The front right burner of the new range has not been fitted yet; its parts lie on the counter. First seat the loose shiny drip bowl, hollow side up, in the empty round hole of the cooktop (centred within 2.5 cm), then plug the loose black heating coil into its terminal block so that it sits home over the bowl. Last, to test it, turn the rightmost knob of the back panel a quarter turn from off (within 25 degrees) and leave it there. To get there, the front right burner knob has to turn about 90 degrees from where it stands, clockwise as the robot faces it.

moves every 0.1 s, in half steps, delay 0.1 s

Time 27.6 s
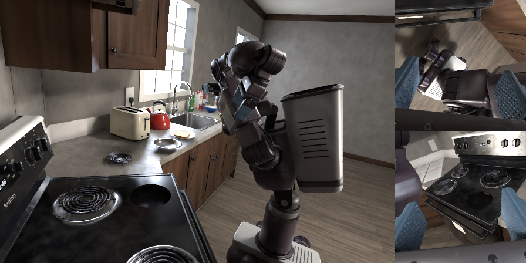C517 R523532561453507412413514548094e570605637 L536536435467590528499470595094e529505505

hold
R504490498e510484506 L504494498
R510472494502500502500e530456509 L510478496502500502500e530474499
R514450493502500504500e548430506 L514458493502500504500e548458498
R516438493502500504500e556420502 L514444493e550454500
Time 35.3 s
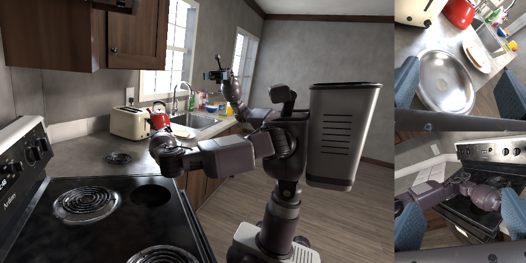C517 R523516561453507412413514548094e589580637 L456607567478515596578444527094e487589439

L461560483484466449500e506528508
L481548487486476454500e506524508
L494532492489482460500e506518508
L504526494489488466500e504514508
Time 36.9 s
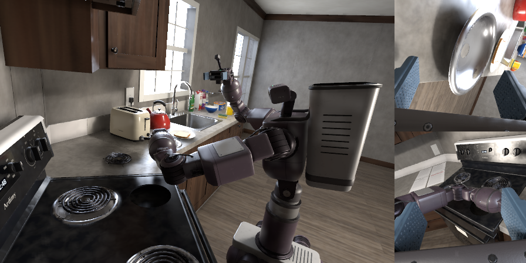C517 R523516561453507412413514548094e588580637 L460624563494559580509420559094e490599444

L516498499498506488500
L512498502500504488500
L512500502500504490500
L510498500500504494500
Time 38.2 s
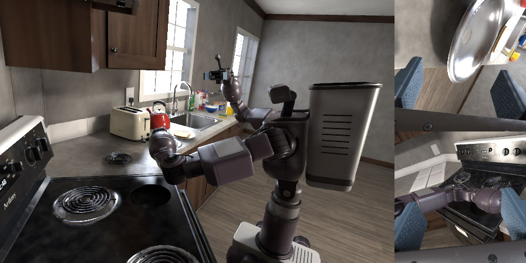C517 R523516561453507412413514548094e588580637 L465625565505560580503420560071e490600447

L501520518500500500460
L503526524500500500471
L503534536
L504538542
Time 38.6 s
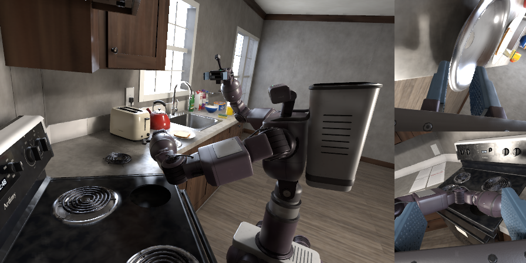C517 R523516561453507412413514548094e588580637 L465630570505560580503420560028e491602452

L503536540
L503528530
L501514518
hold
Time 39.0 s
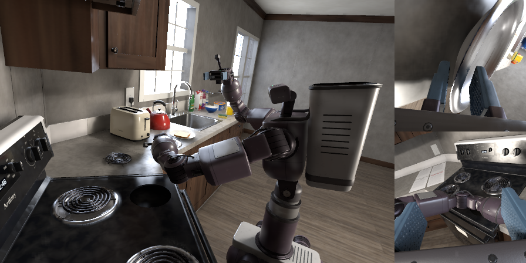C517 R523516561453507412413514548094e588580637 L466635576505560580503420560028e493605458

hold
hold
L500500500498500500472
hold
hold
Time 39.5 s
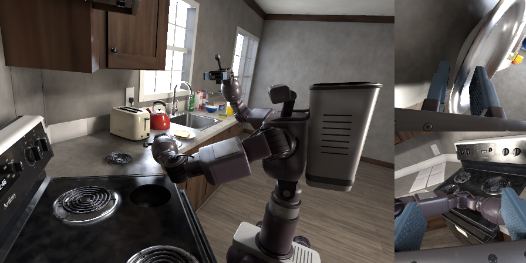C517 R523516561453507412413514548094e588580637 L466635577505561579503420561028e493605459

hold
hold
hold
L500502500500500500500
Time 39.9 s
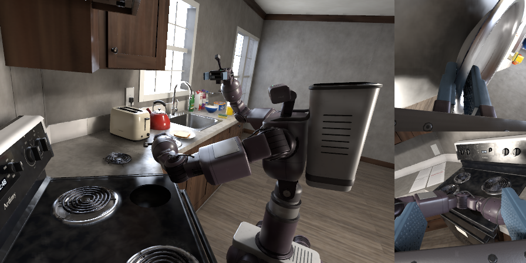C517 R523516561453507412413514548094e588580637 L466635577505560580503420560013e493605459

hold
hold
hold
L502478492496498498500
L503458482494492494500
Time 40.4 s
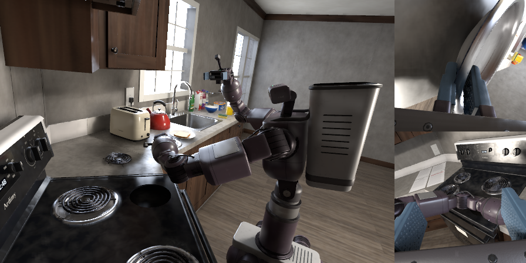C517 R523516561453507412413514548094e588580637 L466635577505560580504420560013e493605459

L505440462488482490500
L510446442479472485500
L511454428475466483500
L513466423475464483500
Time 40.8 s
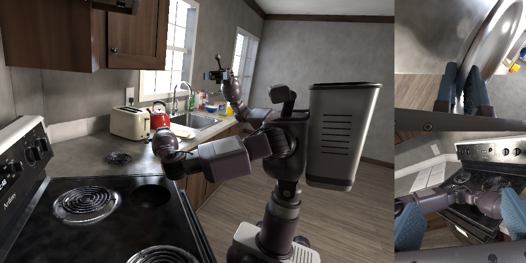C517 R523516561453507412413514548094e588580637 L467626570500567574492426567013e489598452

L513478421477462483500
L513482421477460485500
L513488421479458487500
L513490419480456489500
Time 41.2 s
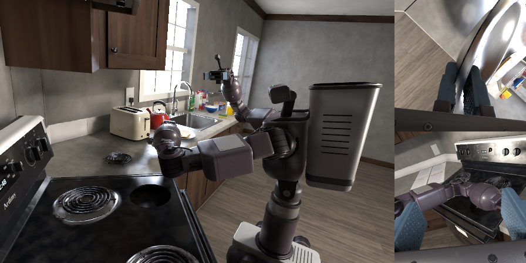C517 R523516561453507412413514548094e588580637 L469621554490579561466440572013e487590441

L513494417482454491500
L511494418482454495500
L513496417484454497500
L513498419484454497500e506474458
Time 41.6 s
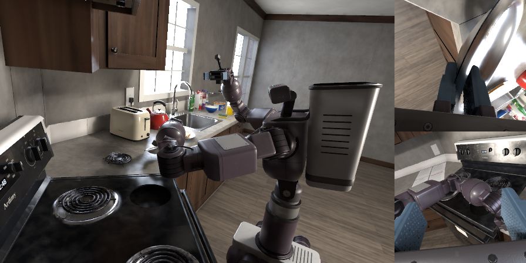C517 R523516561453507412413514548094e588580637 L472619538478587545441452565013e488585432

L513500417486454499500
L511500418486454503500
L511504416488452504500
L509504416490452506500
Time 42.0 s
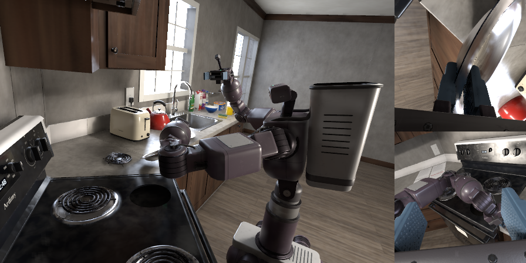C517 R523516561453507412413514548094e589580637 L475618522467590527423458547013e489581423

L511504416492452508500
L513504413492454510500
L513506415493454514500
L511508416495454516500
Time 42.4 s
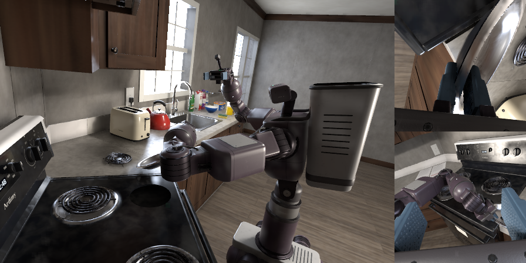C517 R523516561453507412413514548094e589580637 L477619505456589509414455523013e492579415

L511510416497454518500
L511510412497456520500
L511512414497456522500
L511514416499458524500
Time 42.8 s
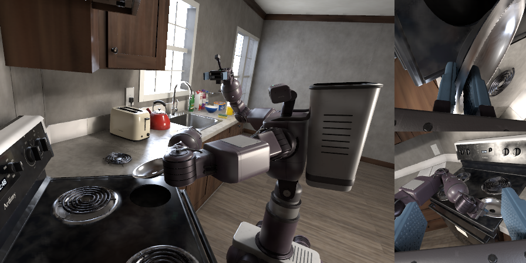C517 R523516561453507412413514548094e589580637 L479621485444582488418443494013e497578404

L511520420501462524500
L509522426501468524500
L506524444501476518500
L505522466500484512500
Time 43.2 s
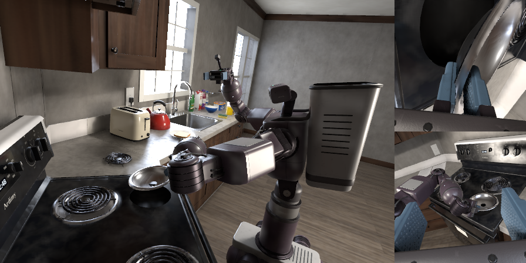C517 R523516561453507412413514548094e589580637 L481625470436572474432431475013e502579397

L501516484498492506500
hold
hold
hold
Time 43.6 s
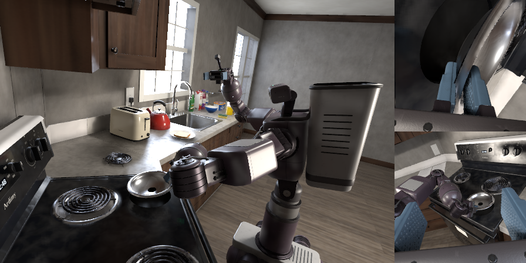C517 R523516561453507412413514548094e589580637 L482627467435570470437428472013e502581396

L500514500502500498500e498498500
L498528500504500496500
L496538500504500494500
L496538502502500494500
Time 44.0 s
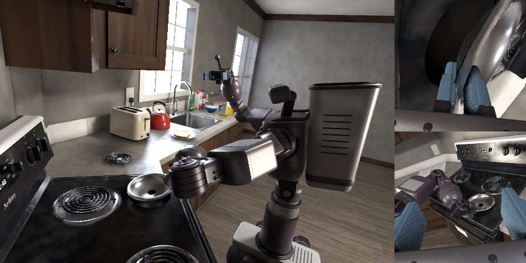C517 R523516561453507412413514548094e588580637 L481631467436571471435430470013e502581396

L500536500502500496500
L500530500
hold
L500508502500500498500
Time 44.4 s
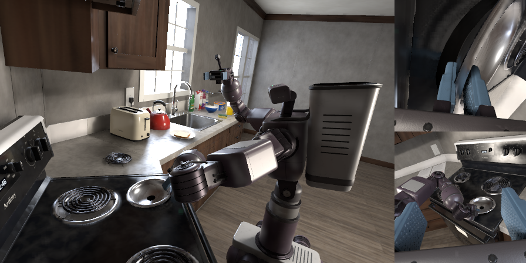C517 R523516561453507412413514548094e588580637 L481637467437572471434431470013e503584396

hold
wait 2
L500502500504500496517
hold
hold
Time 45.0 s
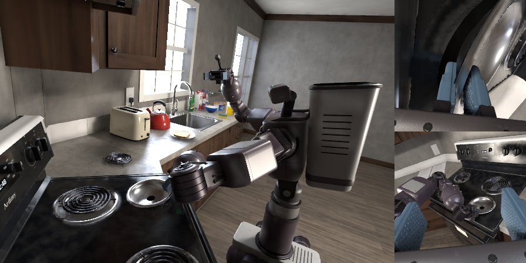C517 R523516561453507412413514548094e588580637 L481638467437572471434431470013e503585397

hold
hold
L502502500
hold
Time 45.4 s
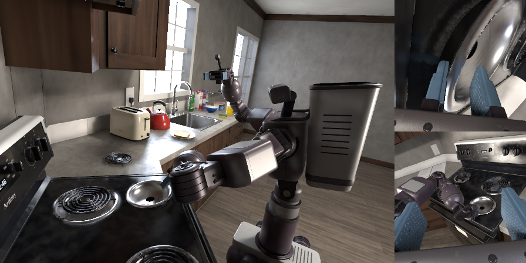C517 R523516561453507412413514548094e588580637 L480637467438573471434431469029e503584396

hold
hold
L512500506
L522494509
L531488515
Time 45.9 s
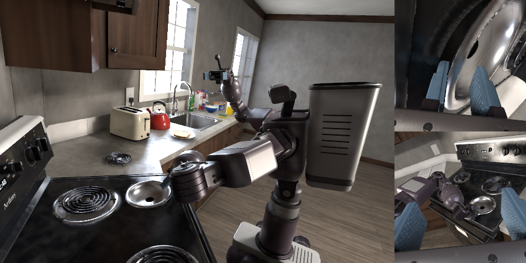C517 R523516561453507412413514548094e588580637 L481637467438573471434431469029e503584396

L537482519
L535476519
L514468511502502494500
L491458516505500484500
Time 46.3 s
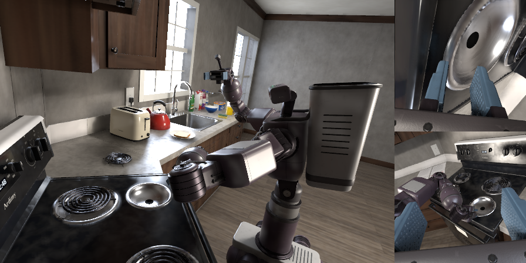C517 R523516561453507412413514548094e588580637 L487633470439574472433433469030e501585399

L467444527509500472500
L439444538513498462500
L420454545516498455500
L406468550518498453500
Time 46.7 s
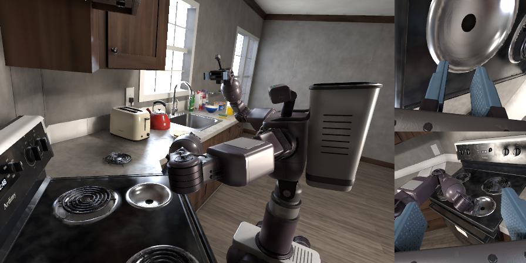C517 R523516561453507412413514548094e588580637 L478623475455586476421449465030e500579400

L404474554520498455500e474496545
L402482554519496461500e470504557
L400486556517496465500
L400494558515496471500
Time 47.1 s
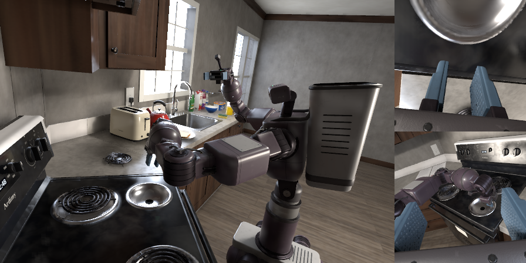C517 R523516561453507412413514548094e588580637 L459619486483598488411479458030e495578408

L400498560513494476500
L402506562511492482500
L404512564509490486500
L410520561506490494500
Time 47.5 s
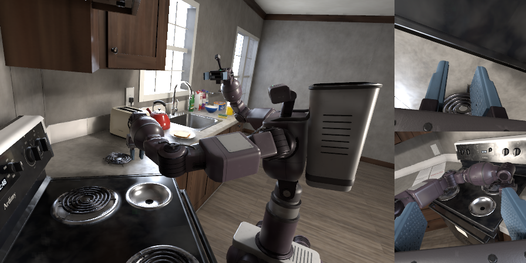C517 R523516561453507412413514548094e588580637 L437619500502600498412500452030e487582432

L420526557504490500500
L444532542502492506500
L467534525
L484524511498498506500
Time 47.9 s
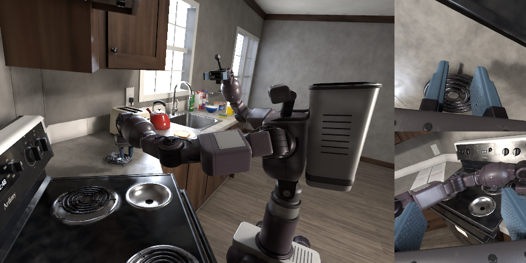C517 R523516561453507412413514548094e588580637 L425624508502600501415502448030e485583447

hold
hold
hold
hold
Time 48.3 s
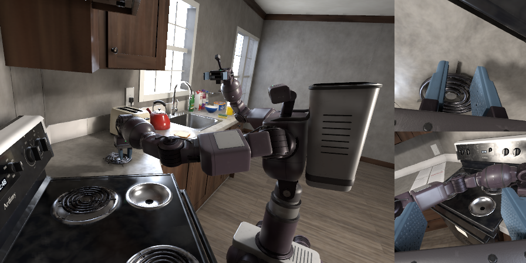C517 R523516561453507412413514548094e588580637 L424625509500600500415500448030e485583449

hold
L500524500500500500489
L498548500
L496566504
L490562510
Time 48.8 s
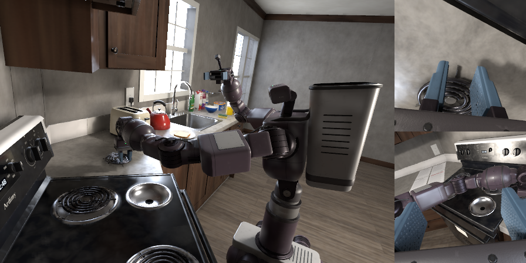C517 R523516561453507412413514548094e588580637 L424630509500600500415500448026e486585449

L491546516
L491526516
L493512514
L494510510
